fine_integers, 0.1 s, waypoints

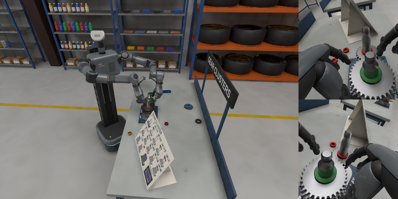R 600 114 1007, 16 33 -93, 83 -55 -5, 49, tips 11 2 123, 28 91 125, 6 44 65, -13 43 58. L 641 203 1010, -17 -34 -93, -95 31 6, 50, tips 13 -2 124, 28 -94 125, 6 -44 66, -13 -42 58. Base. Camera 1616 -557 1881, -66 48 -58, 59 81 0
59992,11390,100721,-25505,-13600,-4388,4924,1147,184,12288,2761,9104,12453,560,4413,6508,-1350,4251,5792,64095,20340,100975,16513,-22438,2546,5001,1313,-226,12363,2786,-9388,12522,560,-4365,6597,-1342,-4171,5796,0,0,0

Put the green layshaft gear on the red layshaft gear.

59699,10985,101721,-25572,-13650,-4531,5162,1509,35,12333,2830,9272,12447,560,4426,7119,-1349,3998,6404,65268,21960,102975,16545,-22517,2723,6082,1579,667,12352,2853,-9935,12513,560,-4322,7256,-1343,-4127,6401,2,0,4
